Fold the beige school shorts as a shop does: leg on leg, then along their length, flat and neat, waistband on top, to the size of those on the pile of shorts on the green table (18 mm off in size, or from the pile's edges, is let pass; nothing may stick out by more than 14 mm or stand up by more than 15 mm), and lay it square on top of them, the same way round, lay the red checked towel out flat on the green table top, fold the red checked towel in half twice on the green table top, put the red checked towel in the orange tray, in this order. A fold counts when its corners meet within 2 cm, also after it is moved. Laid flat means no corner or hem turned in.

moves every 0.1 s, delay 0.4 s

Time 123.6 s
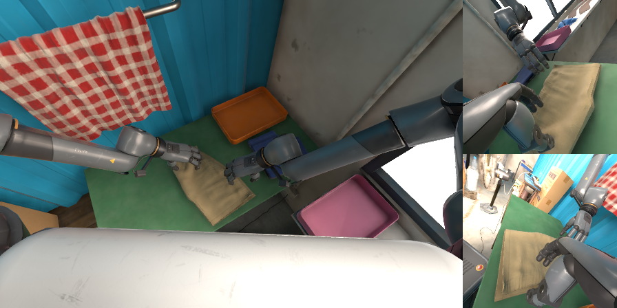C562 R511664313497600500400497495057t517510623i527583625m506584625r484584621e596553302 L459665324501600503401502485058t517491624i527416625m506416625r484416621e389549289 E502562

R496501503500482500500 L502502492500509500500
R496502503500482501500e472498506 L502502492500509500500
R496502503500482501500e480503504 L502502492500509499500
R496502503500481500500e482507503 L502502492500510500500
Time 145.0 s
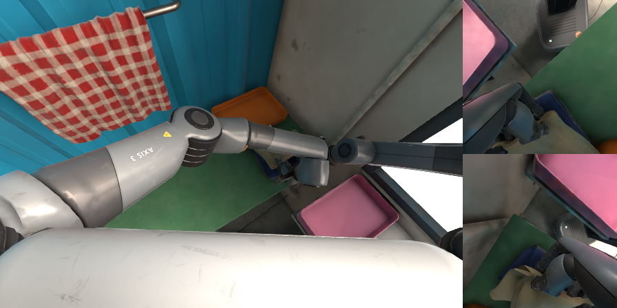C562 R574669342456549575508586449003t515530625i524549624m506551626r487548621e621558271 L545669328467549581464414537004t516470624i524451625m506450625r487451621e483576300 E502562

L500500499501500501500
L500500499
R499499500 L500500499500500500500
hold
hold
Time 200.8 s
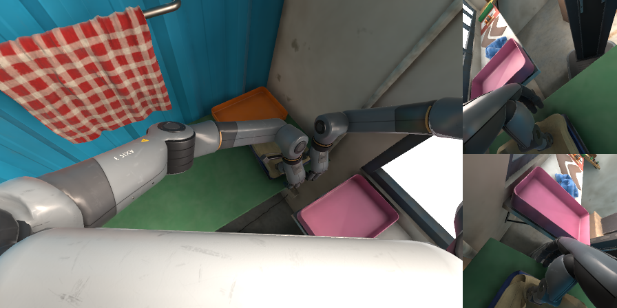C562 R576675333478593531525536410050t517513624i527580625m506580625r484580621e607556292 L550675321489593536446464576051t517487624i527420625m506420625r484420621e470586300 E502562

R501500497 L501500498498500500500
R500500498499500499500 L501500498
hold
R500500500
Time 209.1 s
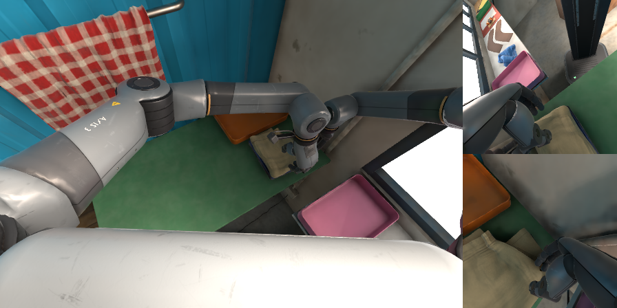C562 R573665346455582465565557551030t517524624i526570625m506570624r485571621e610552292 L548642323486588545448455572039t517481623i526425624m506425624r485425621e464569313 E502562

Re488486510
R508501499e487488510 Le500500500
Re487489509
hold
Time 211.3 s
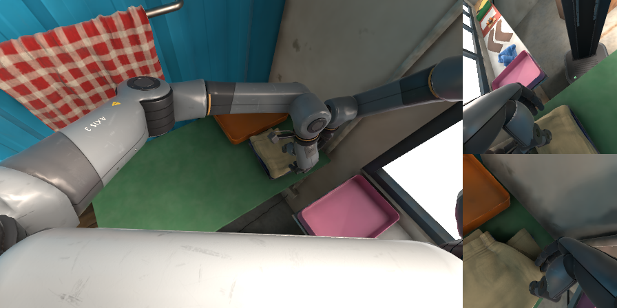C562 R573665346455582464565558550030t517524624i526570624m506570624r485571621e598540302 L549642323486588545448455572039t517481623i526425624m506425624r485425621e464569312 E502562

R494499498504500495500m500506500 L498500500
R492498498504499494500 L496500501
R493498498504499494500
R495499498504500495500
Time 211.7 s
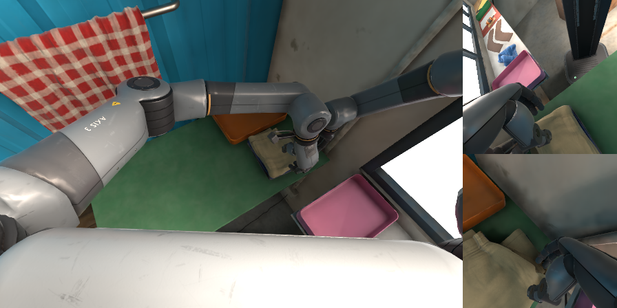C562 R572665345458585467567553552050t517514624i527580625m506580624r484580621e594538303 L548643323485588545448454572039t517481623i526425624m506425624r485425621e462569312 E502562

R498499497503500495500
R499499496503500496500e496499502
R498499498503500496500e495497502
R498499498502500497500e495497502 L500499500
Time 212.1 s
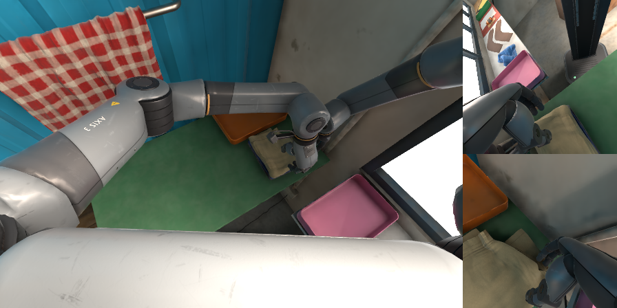C562 R571665345465590473571544555058t517509624i527584625m506584624r484584621e591535305 L548643323485588545448455572039t517481623i526425624m506425624r485425621e462569312 E502562

R498499499501500498500e498500501
R500500499e498500501 L501500499
Re498500501
hold
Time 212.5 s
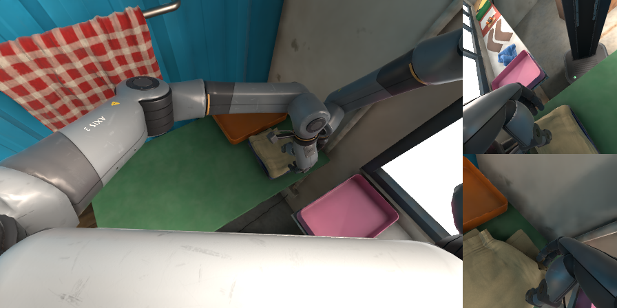C562 R569665344471593477573537557058t517509624i527584625m506584624r484584621e587533306 L547643323485588545448454572039t517481623i526425624m506425624r485425621e462569312 E502562

hold
R498500502
R498501503500499500500e504505499
R498502503e506506498
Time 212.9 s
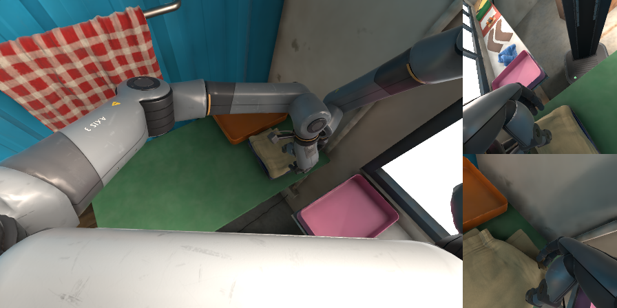C562 R570665343472593478574536557058t517509624i527584625m506584624r484584621e586532307 L548643323485588545448455572039t517481623i526425624m506425624r485425621e462569312 E502562

R499502503e506507498
R498501504500499500500e505505498
R498501503e505505498
R499502502e505506498
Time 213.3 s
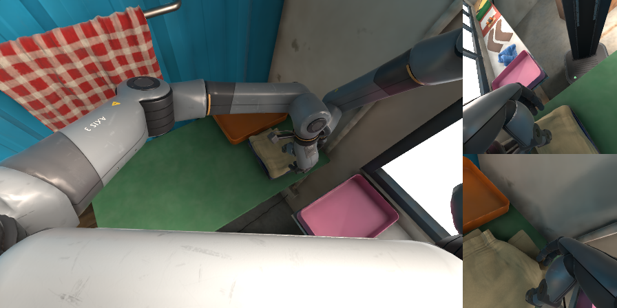C562 R569665344472593477574536557058t517509624i527584625m506584624r484584621e587534307 L548643323485588545448455572039t517481623i526425624m506425624r485425621e462569312 E502562

R499503501e505507498
R499504500e504505498
R500504500e504505498
R499505499e504506498
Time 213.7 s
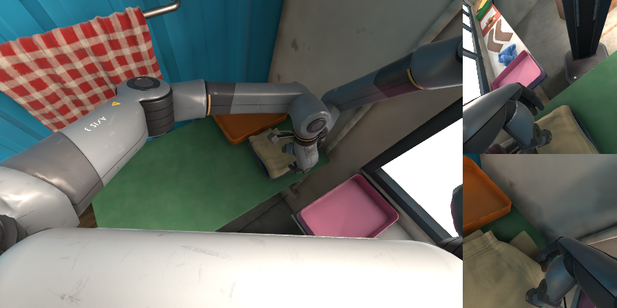C562 R568666346472593477573536558058t517509624i527584625m506584624r484584621e589536306 L548643323485588545448454572039t517481623i526425624m506425624r485425621e462569312 E502562

R499505499e503508499
R499504500e504507498
R499504500e504507498
R499504499e504507498
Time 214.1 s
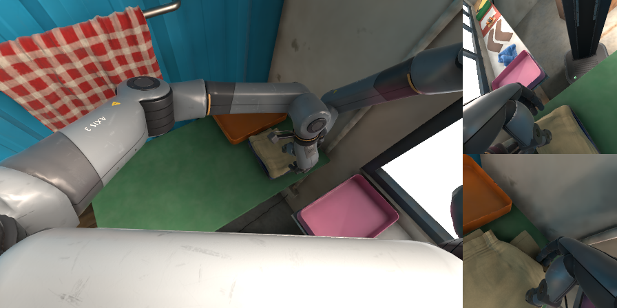C562 R568668346472593477573536558058t517509624i527584625m506584624r484584621e591539305 L548643323485588545448455572039t517481623i526425624m506425624r485425621e462569312 E502562

R500504499e503504498
Re502504499
hold
hold
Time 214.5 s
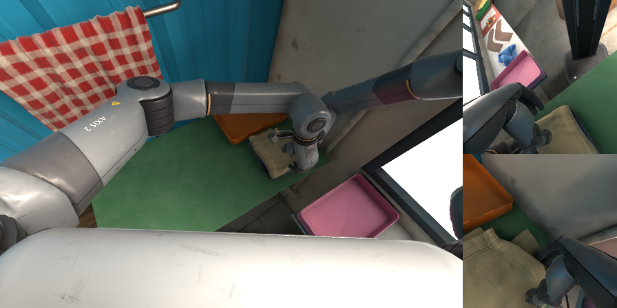C562 R568669346472593477573536558058t517509624i527584624m506584624r484584621e593542304 L548642323485588545448455572039t517481623i526425624m506425624r485425621e462569312 E502562

hold
R499501499i500501501
R499502499e504504498
R499503500m500500501e505507496
R500503500e506506496
R500502499e504503497
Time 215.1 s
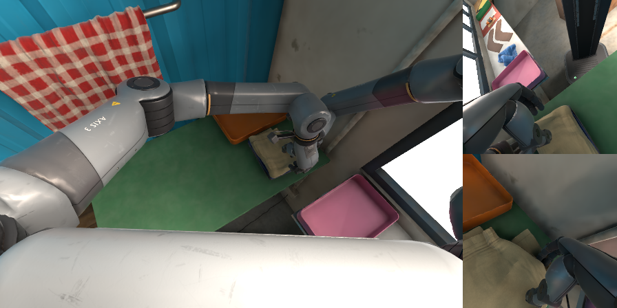C562 R568670346472593477573536558058t517509624i527583624m506584624r484584621e594543304 L548643323485588545448455572039t517481623i526425624m506425624r485425621e462569312 E502562

R500502498i500501499e504504497
R501501499e507503495
R502501497e507503495
R501500497
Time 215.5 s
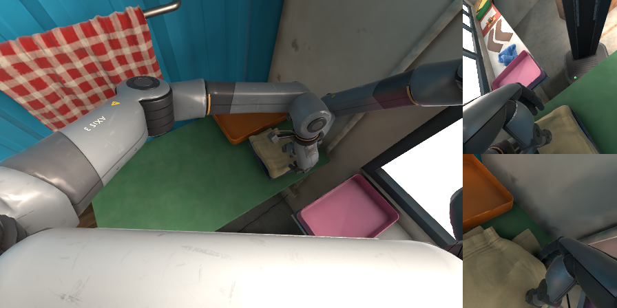C562 R568670346472593477573536558058t517509624i527584625m506584625r484584621e596545303 L548642323485588545448454572039t517481623i526425624m506425624r485425621e462569312 E502562

R502501497m500501499
R502501497
R502500497
R502500497
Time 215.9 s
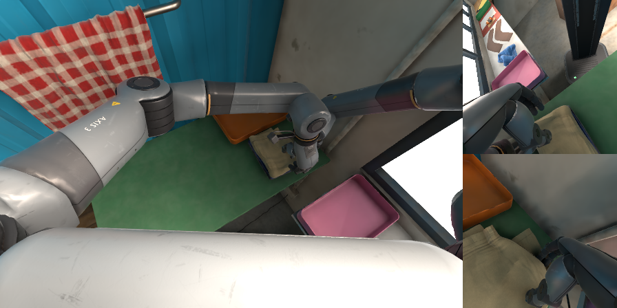C562 R568671345473593477573536558058t517509624i527584624m506584625r484584621e598546301 L548642323485588545448454572039t517481623i526425624m506425624r485425621e462569312 E502562

R502500498
R502501498
R501501498i500500501
Rm500500501
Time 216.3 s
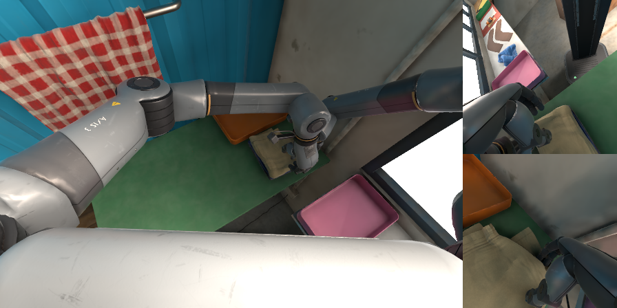C562 R569671344472593477573536558059t517509624i527584624m506584624r484584621e598546301 L548643323485588545448455572039t517481623i526425624m506425624r485425621e462569312 E502562

hold
hold
R501500499
hold
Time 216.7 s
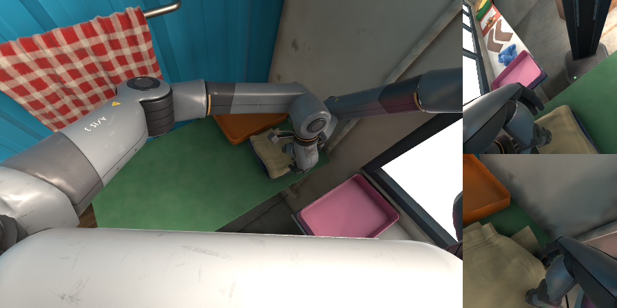C562 R570671343472593477573536558059t517509624i527584625m506584624r484584621e599546300 L548643323485588545448455572039t517481623i526425624m506425624r485425621e462569312 E502562

R501501498i500500499
R502501498
R502501497
hold
R502500498
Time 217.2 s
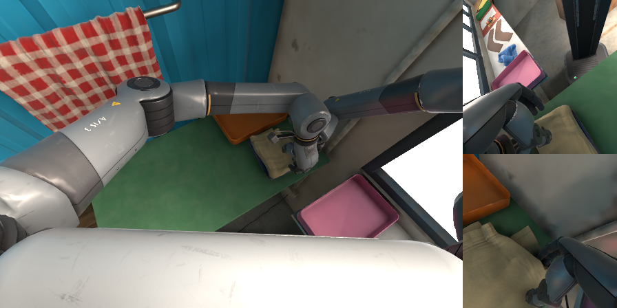C562 R570671343472593477573536558058t517509624i527584625m506584625r484584621e599546300 L548643323485588545448455572039t517481623i526425624m506425624r485425621e462569312 E502562

R502500498m500501500
hold
R501500498
hold
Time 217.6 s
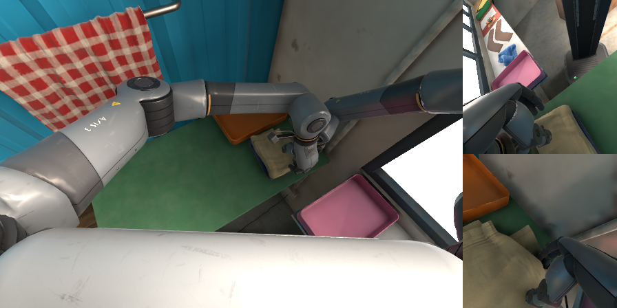C562 R570671342473593477573536558058t517509624i527584624m506584625r484584621e599546300 L548643323485588545448455572039t517481623i526425624m506425624r485425621e462569312 E502562

Ri500500501
R501496500
R501491501
R501489501m500501499
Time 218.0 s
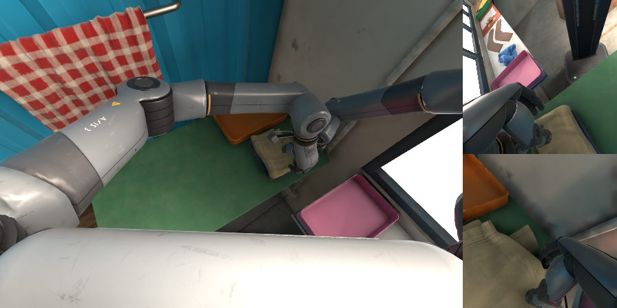C562 R571671342472593477573536558058t517509624i527584624m506584625r484584621e600546299 L548643323485588545448455572039t517481623i526425624m506425624r485425621e462569312 E502562

R501488501m500500499
R502488501
R501489501m500499501
R501494500
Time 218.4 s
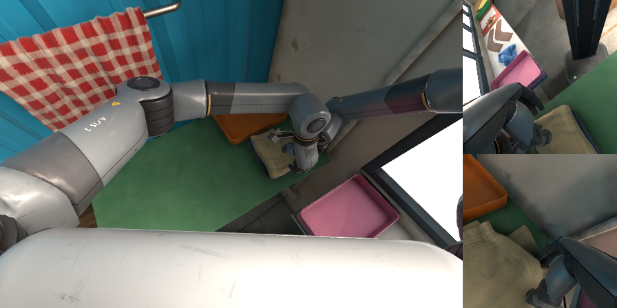C562 R571669341473593477573536558059t517509624i527584625m506584625r484584621e601544299 L548643323485588545448455572039t517481623i526425624m506425624r485425621e462569312 E502562

hold
hold
hold
R497497502t500506500i500496500m500494500r500495500
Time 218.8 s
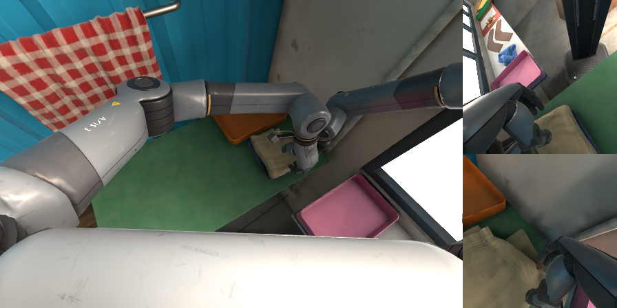C562 R572664342472593477573536558059t517509624i527584625m506584624r484584621e603541297 L548643323485588545448454572039t517481623i526425624m506425624r485425621e462569312 E502562

R494493505499499500500t500511500i499491500m500489500r501489500
R492491507498499499500t500512500i499490500m500487500r501488500
R491492508497499499500t500511500i499488499m500487499r501488500
R489492510497499499500t500510500i499493499m500494499r501494500
R488492511497499499500t500503500i499493500m500495500r500494500
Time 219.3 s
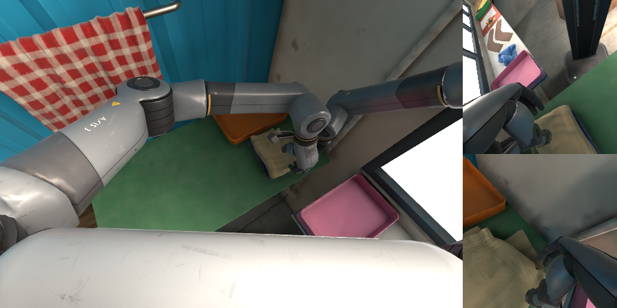C562 R572663342472593477573536558056t517510624i527583625m506582625r484583621e603540297 L548643323485588545448454572039t517481623i526425624m506425624r485425621e462569312 E502562

R487492512497498498500t500503500i500495500
R486493513497498498500t500503499i500499500m500499500
R484494514497499499500t501513497i500494498m500496499
R484495515497499499500t500501500i500499500m500499500
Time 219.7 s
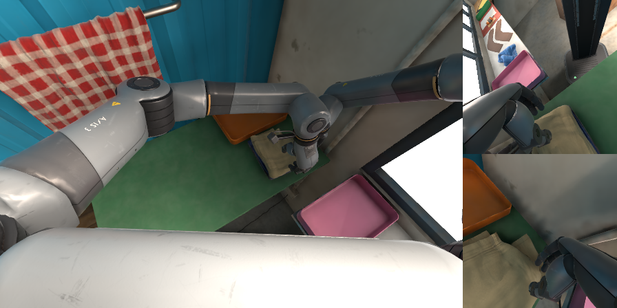C562 R568660346474593473573537558028t517524624i526570625m506567624r486568621e600540299 L548643323485588545448454572039t517481623i526425624m506425624r485425621e462569312 E502562

R484497515497498499500t501506499i500495499m500497499
R483498515497498499500t500495501i500502501m500502500
R483500515497499498500t500497501
R483501515498499498500
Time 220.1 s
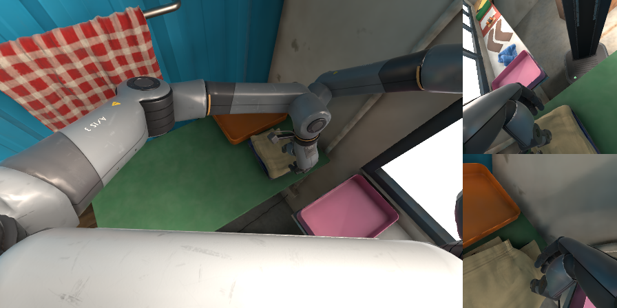C562 R562657351477592468572538558019t517530623i525566624m506565624r486565621e595541303 L548643323485588545448454572039t517481623i526425624m506425624r485425621e462569312 E502562

R484501514498499499500
R485501514498499499500
R487502512498499499500
R490504510
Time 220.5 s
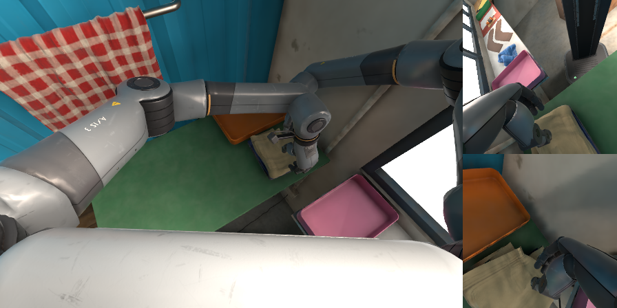C562 R555656358479591463572540557018t517530623i525564625m506565624r486565621e588545307 L548643323485588545448454572039t517481623i526425624m506425624r485425621e462569312 E502562

R495506506
R499508503500500500500
R501511501
R502512500
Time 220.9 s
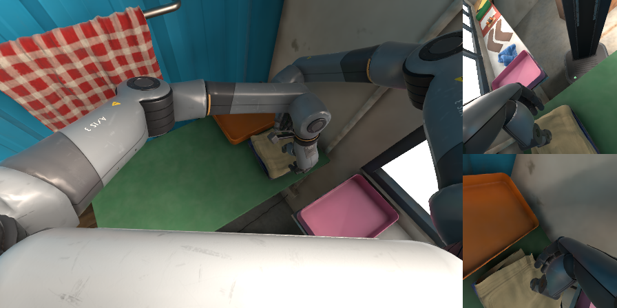C562 R548656364482589459572541557020t517529624i525565625m506565624r486565621e580549310 L548643323485588545448454572039t517481623i526425624m506425624r485425621e462569312 E502562

R501511501
R500510501
R500506500
hold
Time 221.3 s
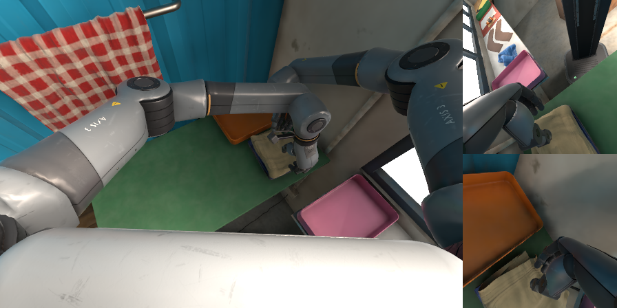C562 R547660365482589459572541557020t517529624i525565625m506565624r486565621e577554311 L548643323485588545448454572039t517481623i526425624m506425624r485425621e462569312 E502562

hold
hold
R502501501
R504502501
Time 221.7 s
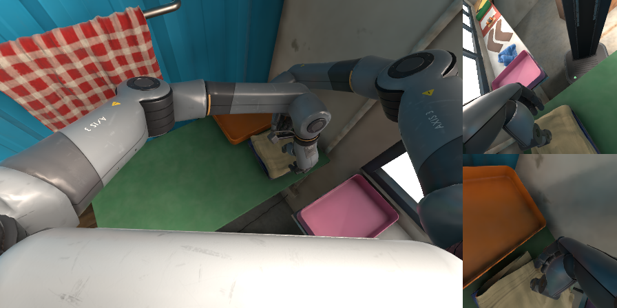C562 R547664366482589459572541557020t517529624i525565625m506565624r486565621e575557310 L548643323485588545448455572039t517481623i526425624m506425624r485425621e462569312 E502562

R504503501
R504504501
R504504501
R504503501
R503503501501500499500
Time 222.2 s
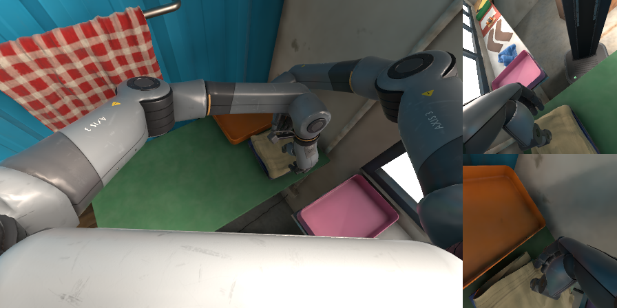C562 R548665366482589459572541557020t517529624i525565625m506565624r486565621e576557310 L548643323485588545448455572039t517481623i526425624m506425624r485425621e462569312 E502562

R502504501
R502505501501500499500
R502504501501500499500
R503504501501500498500
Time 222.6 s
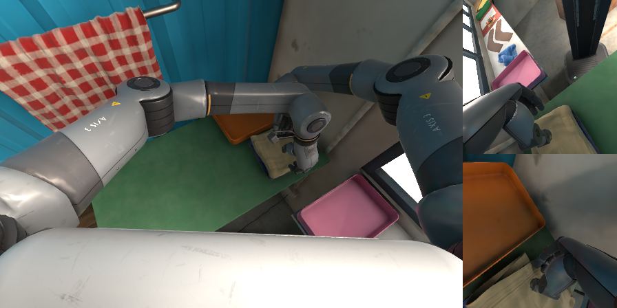C562 R550666367482589459572541557020t517529624i525565625m506565624r486565621e576559310 L548643323485588545448454572039t517481623i526425624m506425624r485425621e462569312 E502562

R503505500
R501505500501500499500
R501504500
R501504500501500499500
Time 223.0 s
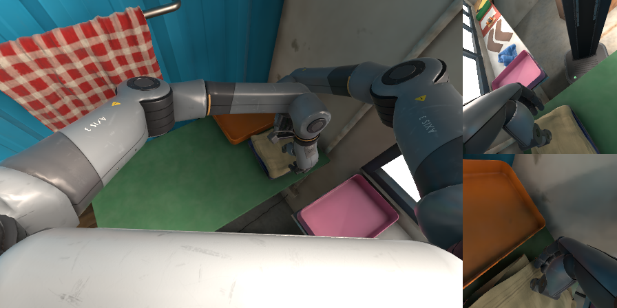C562 R551668367483590460572539557020t517529624i525565625m506565624r486565621e575560310 L548643323485588545448455572039t517481623i526425624m506425624r485425621e462569312 E502562

R501505500501500498500
R501505500
R501504501501500499500
R501503500
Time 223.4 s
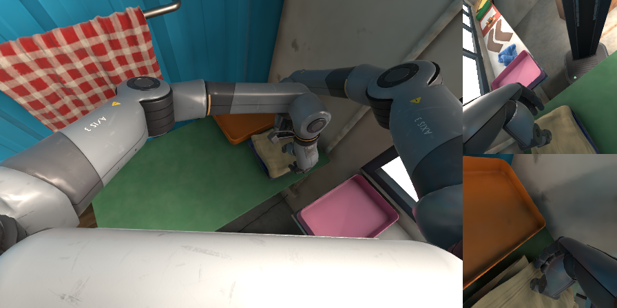C562 R552670367485591461573537558020t517529624i525564625m506565624r486565621e574561310 L548643323485588545448454572039t517481623i526425624m506425624r485425621e462569312 E502562

R500503500501500499500
R500504500i500502500
R499504500i500503501
R500504500
